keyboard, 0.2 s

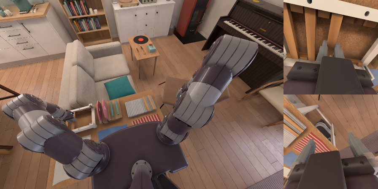R 310 608 348, -1 100 -1, 98 0 -19, 94. L -570 801 238, 1 100 -1, 95 -1 30, 21. Base. Camera 860, 0 85 52, 100 0 0

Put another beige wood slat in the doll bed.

L> f5 x21
